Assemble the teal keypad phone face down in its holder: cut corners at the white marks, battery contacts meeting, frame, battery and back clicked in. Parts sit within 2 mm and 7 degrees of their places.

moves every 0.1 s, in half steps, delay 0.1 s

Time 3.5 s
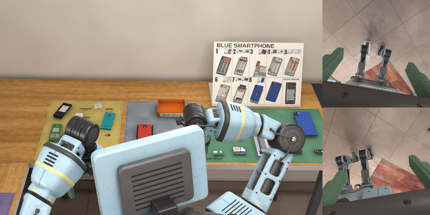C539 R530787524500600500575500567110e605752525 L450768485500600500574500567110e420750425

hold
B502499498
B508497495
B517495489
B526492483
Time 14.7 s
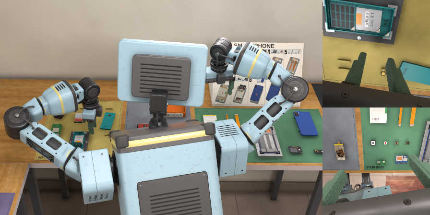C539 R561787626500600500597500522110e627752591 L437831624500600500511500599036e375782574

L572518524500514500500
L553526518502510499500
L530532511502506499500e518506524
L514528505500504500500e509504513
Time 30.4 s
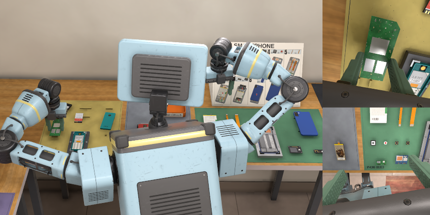C539 R561787626500600500597500522110e627752591 L395834626500600500600500501044e365795557

L577484449e501486494
L580496447e502490499
L571506451e503490500
L556512462e504494505
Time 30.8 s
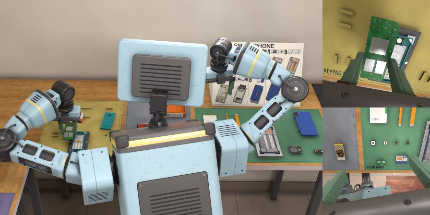C539 R561787626500600500597500523110e627752591 L412831615499600501600501501044e365792556

L538516475
L524520485
L510514493
L503506498
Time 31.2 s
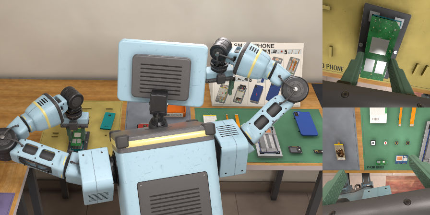C539 R561787626500600500597500522110e627752591 L419834610500600500600500501044e366792556

hold
hold
L501508502
L501516502
L501516502
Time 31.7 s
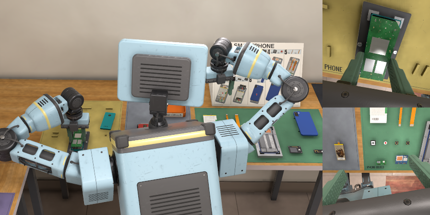C539 R561787626500600500597500523110e627752591 L419835610500600501600500501044e366792556

L500512500500502500505
hold
L500502500500500500500
hold
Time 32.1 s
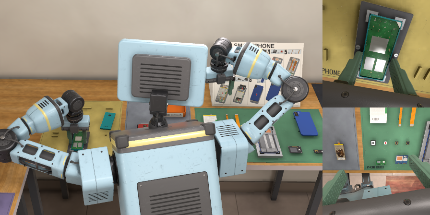C539 R561787626500600500597500523110e627752591 L419838610500600500600500500049e365794556

hold
L498482504
L494468512500502500500
L485468533500506500500
L477478556500508500524
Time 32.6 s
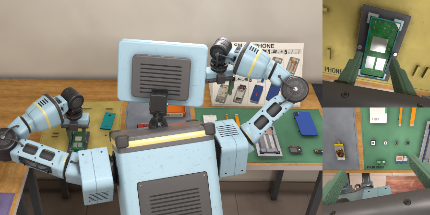C539 R561787626500600500597500523110e627752591 L419834612500600501600500500049e366792557

L467488578498510501500
L461494590500514500500e518488546
L458496592500516500500
L458496595501518502500
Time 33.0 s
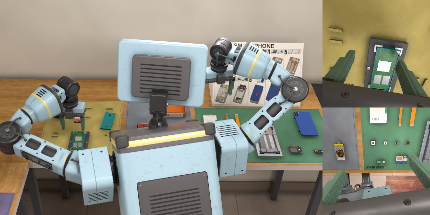C539 R561787626500600500597500522110e627752591 L412831627500600499600500492073e369791565

L458500595501518502500
L458500595503518500500
L458500595503518500500e536492560
L460500591501516502500
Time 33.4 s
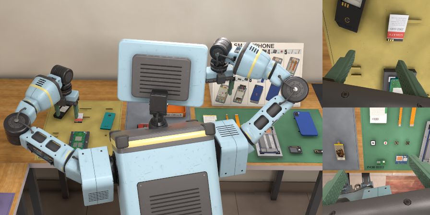C539 R561787626500600500597500523110e627752591 L403831647500600499598499479073e374790577

L466498579501512502500
L471500566501508502500
L476502549503506500500
L485504533
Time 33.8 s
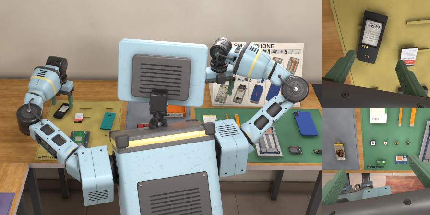C539 R561787626500600500597500522110e627752591 L395830664500600499595499470073e383789590

L493504517
hold
L500500500
hold
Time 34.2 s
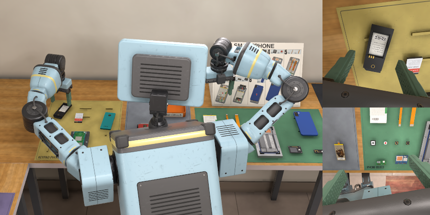C539 R561787626500600500597500523110e627752591 L393831668500600500595500468073e386790593

L500500500500500500480
L500510500
L501520502
L501530502
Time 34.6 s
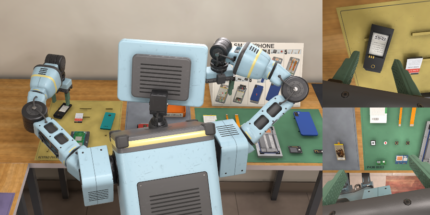C539 R561787626500600500597500522110e627752591 L393832668500600500595500468053e386790593

L503534500
L503530500
L503526500
L500520500
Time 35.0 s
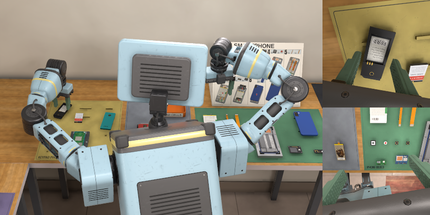C539 R561787626500600500597500523110e627752591 L394838669500600500595500468053e385794593

L500514500e499496498
L500508500e500496500
hold
L500500500500500500490
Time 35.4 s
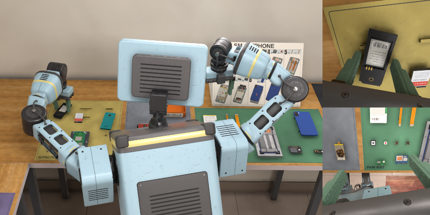C539 R561787626500600500597500523110e627752591 L394842669500600500595500468053e385794593

hold
hold
L500500500500500500497
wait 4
L500486500
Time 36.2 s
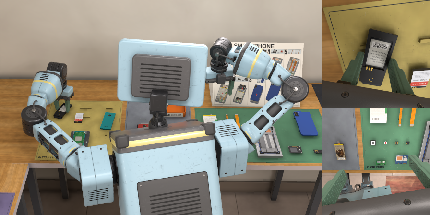C539 R561787626500600500597500522110e627752591 L394842669500600500595500468043e385794593

L500472497500506500500
L506460488500524500500
L513456473500544500500
L520464453500564500500
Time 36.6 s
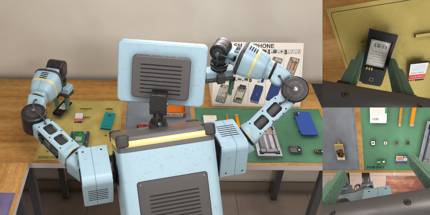C539 R561787626500600500597500522110e627752591 L394837668500600500592500461043e384792592

L527478438498578501500e468488456
L527490436498586501500
L528496440500588500500
L527500441499588498500
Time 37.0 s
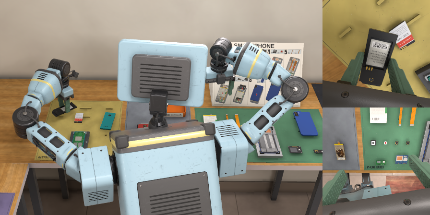C539 R561787626500600500597500522110e627752591 L399831656499600500558501419043e378790584

L523500444497588500500e479504468
L524500448497588500500e482500468
L526500447499588498500
L525500445499588498500
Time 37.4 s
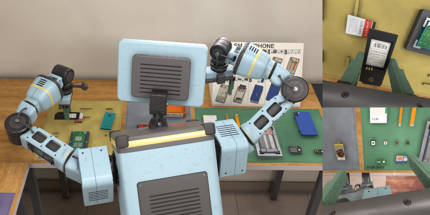C539 R561787626500600500597500523110e627752591 L405831644499600500496500400043e373791576

L523500446497588500500
L525500445497588500500e487506475
L526500444499588498500e487502472
L527500441499586498500e487500468
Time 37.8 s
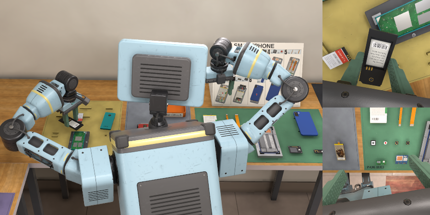C539 R561787626500600500597500523110e627752591 L410831632499600499435498424043e370793570

L529502437499586498500
L527504438499576498500
L525508442499562498500
L518516457498544501500
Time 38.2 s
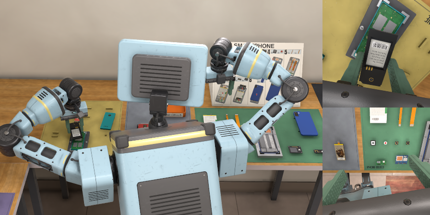C539 R561787626500600500597500522110e627752591 L416831619499600499403499476043e367795564

L511518475498526501500
L505512489499512498500
L500504497499504498500
hold
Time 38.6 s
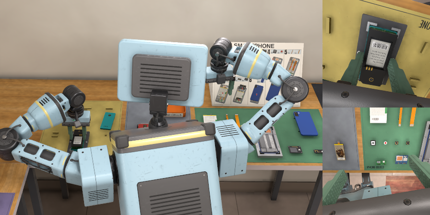C539 R561787626500600500597500522110e627752591 L419834613498600499400498499043e366796561

hold
L500508500
L499514498
L499514498
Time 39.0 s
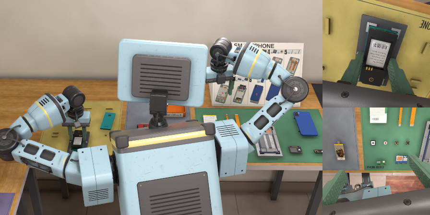C539 R561787626500600500597500522110e627752591 L419836613499600499400499500043e366797561

L500512500500500500505
hold
hold
hold
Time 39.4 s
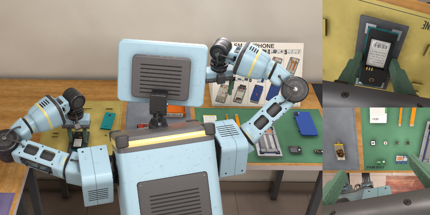C539 R561787626500600500597500523110e627752591 L419837613499600499400499499048e366798561

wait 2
L500492500502500499500
L500486500503500498485
L500490500
L500496500
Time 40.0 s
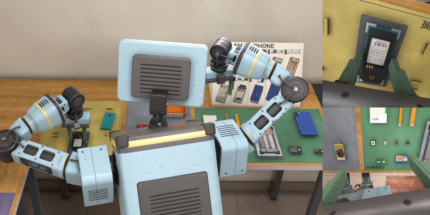C539 R561787626500600500597500523110e627752591 L419836613500600500400500499040e366797560

hold
hold
L500504500
L500508500
L500512500
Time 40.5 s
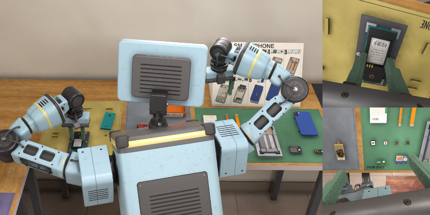C539 R561787626500600500597500523110e627752591 L419836613500600500400500499033e366797560

L500516500
L499518498
L499524498e498502497
L499530498e498504494
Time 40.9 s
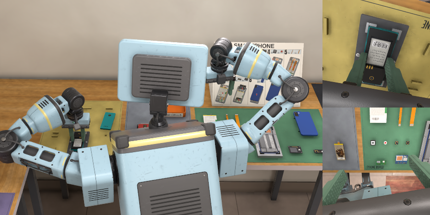C539 R561787626500600500597500523110e627752591 L419837613499600501400499499033e366798560

L499536498
L499536498
hold
hold
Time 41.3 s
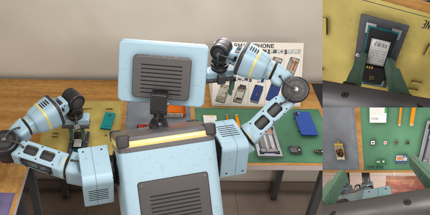C539 R561787626500600500597500523110e627752591 L419837613499600501400499499033e366797559

L499516498
L500498500
L499482506500494500500
L497468517503484500500
L497472540504466499500
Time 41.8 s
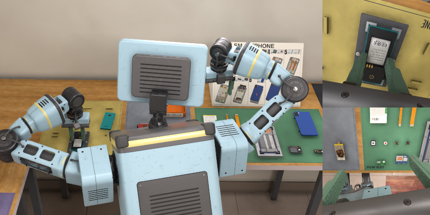C539 R560787626500600500597500522110e627752591 L419835613499600500400499498033e366797560

L494484564506446498540e511486529
L492494575508428497540e515484534
L492498575510418497540
L491498573510414497528
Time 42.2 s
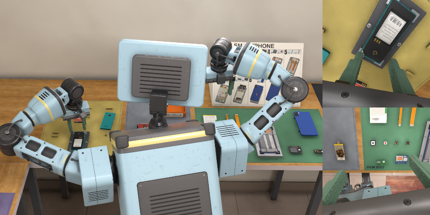C539 R561787626500600500597500522110e627752591 L418831625500600504408502461054e368794566

L492500575511412495500
L492502575511414492500
L492506575510416490500e517492530
L492512567510428490500e517496530
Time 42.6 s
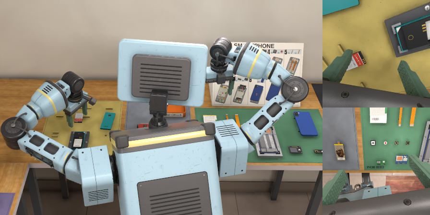C539 R561787626500600500597500522110e627752591 L416831641499599512450510414082e372793574

L493518559510442493500e516504528
L496526542505458494500
L499526526502474496500
L498516511502490499500
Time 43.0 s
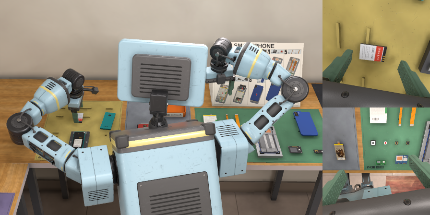C539 R561787626500600500597500522110e627752591 L414835654499599517494517402082e375794580

hold
hold
hold
L500508500502500499480
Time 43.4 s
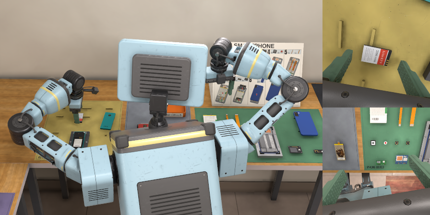C539 R561787626500600500597500523110e627752591 L414837655498598517499517402082e375795581

L498516501
L497520502500500497500
L498518504
L500516503
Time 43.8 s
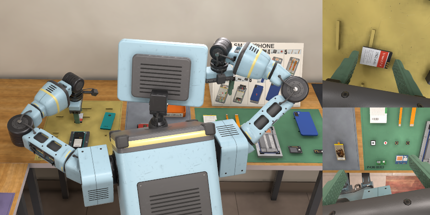C539 R561787626500600500597500523110e627752591 L414840655500598518499518402062e375796580

L501512502
L501506502
hold
hold
L500502500502500499490
